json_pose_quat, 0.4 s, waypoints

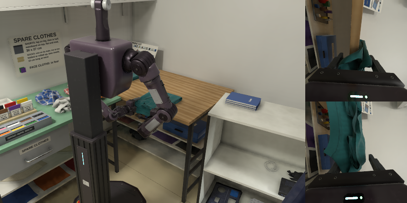R 489 -96 802, 98 18 -3, 3 0 100, 78. L 527 102 796, 99 -11 -4, 4 -1 100, 81. Base. Camera -934 -870 1661, 78 45 -43, 51 -86 2
{"right": {"position": [0.489, -0.096, 0.802], "rotation": [0.442, 0.462, 0.550, 0.537], "gripper": 0.078}, "left": {"position": [0.527, 0.102, 0.796], "rotation": [0.516, 0.538, 0.480, 0.462], "gripper": 0.081}, "base": [0.000, 0.000, 0.000]}

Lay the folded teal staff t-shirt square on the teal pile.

{"right": {"position": [0.478, -0.095, 0.810], "rotation": [0.442, 0.463, 0.550, 0.537], "gripper": 0.054}, "left": {"position": [0.514, 0.104, 0.808], "rotation": [0.518, 0.536, 0.480, 0.463], "gripper": 0.058}}
